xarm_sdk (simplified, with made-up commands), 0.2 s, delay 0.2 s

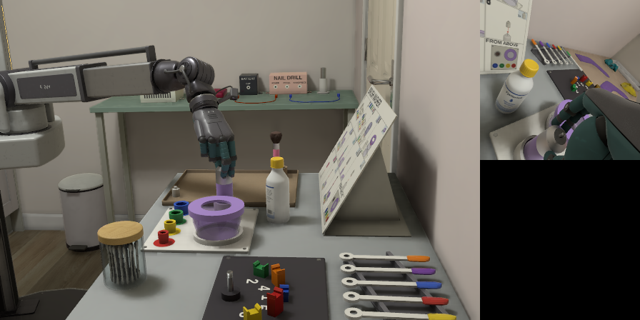R 606 -580 119, 1 -1 -100, 23 -97 1, 33, tips 15 23 121, 25 70 123, 7 71 123, -8 29 65, -17 31 56. Base. Camera 495 -1719 466, 13 95 -28, 99 -14 -4
arm.set_servo_cartesian([606.2, -579.9, 118.7, 179.5, -0.3, 13.6])
arm.set_gripper_position(300)
arm.move_thumb(14.6, 22.6, 121.3)
arm.move_index(25.3, 70.4, 123.2)
arm.move_middle(7.0, 70.6, 122.7)
arm.move_ring(-8.1, 28.5, 64.5)
arm.move_little(-17.1, 31.2, 56.1)
base.move(0.0, 0.0, 0.0)

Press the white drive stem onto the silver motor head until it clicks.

arm.set_servo_cartesian([605.9, -579.2, 137.2, 179.5, -0.3, 13.6])
arm.set_gripper_position(432)
arm.move_thumb(14.5, 15.8, 121.2)
arm.move_index(24.3, 78.5, 123.2)
arm.move_middle(7.0, 78.7, 122.6)
arm.move_ring(-8.0, 29.5, 70.0)
arm.move_little(-17.6, 31.6, 66.2)
base.move(-0.2, 0.1, 0.0)
